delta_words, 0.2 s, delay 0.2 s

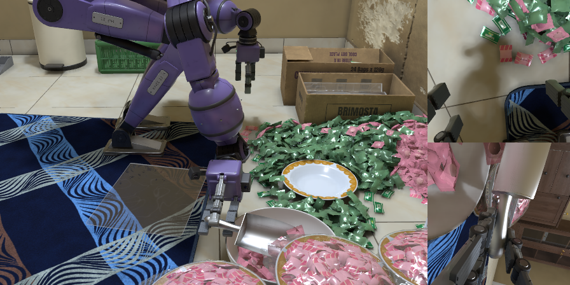R 1 597 756, -18 18 -97, -12 -98 -16, 19. L 119 580 1545, 0 100 0, 0 0 -100, 128. Camera 745, 0 47 88, 100 0 0

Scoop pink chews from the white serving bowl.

R up 1 tipright 1 close 19
